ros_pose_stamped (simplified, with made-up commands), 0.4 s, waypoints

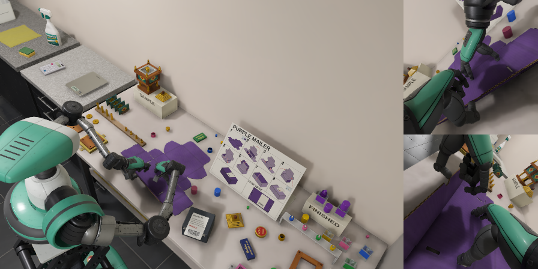R 517 -3 864, 4 4 -100, 0 100 4, 96, tips 12 -10 122, 21 105 125, 5 108 125, -13 107 122, -28 104 102. L 421 52 902, 11 0 -99, -99 -2 -11, 20, tips 16 -24 103, 16 -76 108, 6 -43 74, -10 -40 66, -22 -39 60. Base. Camera -49 -924 2267, 47 53 -71, 79 -62 5
right_pose: {position: {x: 0.5166, y: -0.0031, z: 0.8639}, orientation: {x: 0.002, y: 1.000, z: 0.018, w: 0.019}}
right_gripper: {position: 0.0960}
right_thumb: {thumb_x: 0.0124, thumb_y: -0.0097, thumb_z: 0.1223}
right_index: {index_x: 0.0212, index_y: 0.1047, index_z: 0.1246}
right_middle: {middle_x: 0.0046, middle_y: 0.1078, middle_z: 0.1249}
right_ring: {ring_x: -0.0125, ring_y: 0.1067, ring_z: 0.1216}
right_little: {little_x: -0.0282, little_y: 0.1044, little_z: 0.1022}
left_pose: {position: {x: 0.4215, y: 0.0519, z: 0.9020}, orientation: {x: -0.711, y: 0.701, z: -0.038, w: 0.037}}
left_gripper: {position: 0.0202}
left_thumb: {thumb_x: 0.0164, thumb_y: -0.0244, thumb_z: 0.1031}
left_index: {index_x: 0.0162, index_y: -0.0758, index_z: 0.1075}
left_middle: {middle_x: 0.0060, middle_y: -0.0435, middle_z: 0.0741}
left_ring: {ring_x: -0.0098, ring_y: -0.0403, ring_z: 0.0660}
left_little: {little_x: -0.0217, little_y: -0.0393, little_z: 0.0597}
base: {forward: 0.0000, left: 0.0000, turn_left: 0.000}

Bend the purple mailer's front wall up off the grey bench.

right_pose: {position: {x: 0.5111, y: -0.0056, z: 0.8386}, orientation: {x: 0.001, y: 1.000, z: -0.014, w: 0.002}}
right_thumb: {thumb_x: 0.0207, thumb_y: -0.0085, thumb_z: 0.1232}
right_index: {index_x: 0.0211, index_y: 0.1056, index_z: 0.1243}
right_middle: {middle_x: 0.0066, middle_y: 0.1028, middle_z: 0.1279}
right_ring: {ring_x: -0.0126, ring_y: 0.1067, ring_z: 0.1216}
right_little: {little_x: -0.0282, little_y: 0.1043, little_z: 0.1022}
left_pose: {position: {x: 0.4224, y: 0.0538, z: 0.8993}, orientation: {x: -0.713, y: 0.699, z: -0.037, w: 0.037}}
left_gripper: {position: 0.0249}
left_thumb: {thumb_x: 0.0154, thumb_y: -0.0191, thumb_z: 0.1054}
left_index: {index_x: 0.0158, index_y: -0.0756, index_z: 0.1076}
left_middle: {middle_x: 0.0060, middle_y: -0.0430, middle_z: 0.0742}
left_ring: {ring_x: -0.0098, ring_y: -0.0399, ring_z: 0.0657}
left_little: {little_x: -0.0214, little_y: -0.0394, little_z: 0.0601}
